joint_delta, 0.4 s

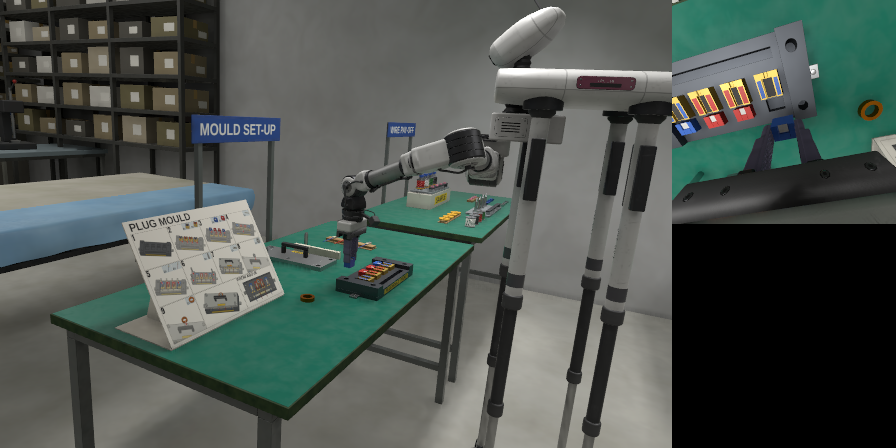R joints -86 104 109 118 86 66 -16, 606 220 97, 0 0 -100, 22 98 0, 29. Torso joints 682. Base. Camera 248 1603 523, 28 -94 -22, -95 -29 6

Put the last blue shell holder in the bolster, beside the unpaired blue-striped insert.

R496489525527530483463472 B500500500
